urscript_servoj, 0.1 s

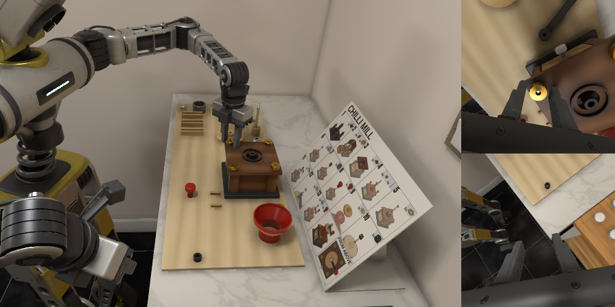R joints 110 78 -103 108 -59 78 -57, 397 -282 220, 5 50 -86, 100 -9 0, 42. L joints 92 57 -95 103 -90 86 114, 443 267 123, 0 0 -100, 93 -37 0, 34. Torso joints 476. Camera 647 -587 706, -19 79 -58, 96 27 6
servoj([1.9209, 1.3599, -1.7979, 1.8767, -1.0317, 1.3598, -0.9926]) # right
rq_move(158) # right
servoj([1.5973, 0.9910, -1.6650, 1.7968, -1.5727, 1.4975, 1.9917]) # left
rq_move(176) # left
set_torso([0.476])

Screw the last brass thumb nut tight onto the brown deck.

servoj([1.5896, 0.9919, -1.6546, 1.7973, -1.5757, 1.5014, 2.3361]) # left
